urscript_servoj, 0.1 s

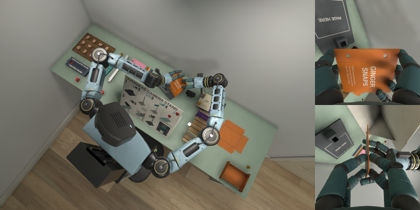R joints 90 25 -86 54 -38 89 64, 535 -43 1002, -35 73 -58, -67 24 71, 1, tips 19 -8 132, 19 9 132, -19 8 131, -19 -10 131. L joints 100 37 -99 118 -127 62 73, 532 26 963, 65 -28 -71, 67 -23 71, 112, tips 19 66 131, 19 -70 129, -19 -70 129, -19 68 130. Torso joints 629. Base. Camera 96 -219 2009, 22 20 -95, 64 -77 -2
servoj([1.5686, 0.4394, -1.5082, 0.9460, -0.6617, 1.5512, 1.1221]) # right
rq_move(253) # right
set_thumb([0.019, -0.008, 0.132]) # right
set_index([0.019, 0.009, 0.132]) # right
set_middle([-0.019, 0.008, 0.131]) # right
set_ring([-0.019, -0.010, 0.131]) # right
servoj([1.7401, 0.6505, -1.7309, 2.0569, -2.2122, 1.0859, 1.2705]) # left
rq_move(0) # left
set_thumb([0.019, 0.066, 0.131]) # left
set_index([0.019, -0.070, 0.129]) # left
set_middle([-0.019, -0.070, 0.129]) # left
set_ring([-0.019, 0.068, 0.130]) # left
set_torso([0.629])
set_base([0.000, 0.000, 0.0000])

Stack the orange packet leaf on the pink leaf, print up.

servoj([1.5678, 0.4410, -1.5075, 0.9483, -0.6615, 1.5494, 1.1214]) # right
rq_move(222) # right
set_thumb([0.019, -0.015, 0.131]) # right
set_index([0.019, 0.016, 0.131]) # right
set_middle([-0.019, 0.015, 0.131]) # right
set_ring([-0.019, -0.017, 0.131]) # right
servoj([1.7401, 0.6502, -1.7306, 2.0561, -2.2109, 1.0859, 1.2698]) # left
rq_move(16) # left
set_thumb([0.019, 0.058, 0.133]) # left
set_index([0.019, -0.062, 0.132]) # left
set_middle([-0.019, -0.062, 0.131]) # left
set_ring([-0.019, 0.063, 0.131]) # left
set_base([0.000, 0.000, 0.0002])
